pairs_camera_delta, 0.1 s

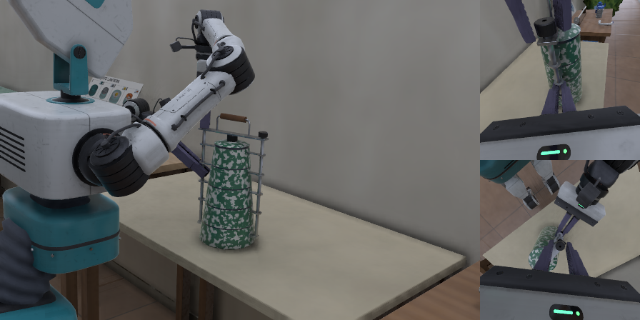R -93 -101 1460, -6 97 26, -1 -26 97, 33. L -99 32 1494, 74 66 -12, -34 22 -91, 8. Base. Camera 588, 6 -97 -25

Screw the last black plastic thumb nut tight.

R: position x=+0 y=+0 z=+0 rotation rx=+0.0 ry=+0.1 rz=+0.0 grip=-30 | L: position x=+0 y=+0 z=+0 rotation rx=+0.1 ry=+0.1 rz=-0.2 grip=-8 | base forward=+0 left=+0 turn_left=+0.0
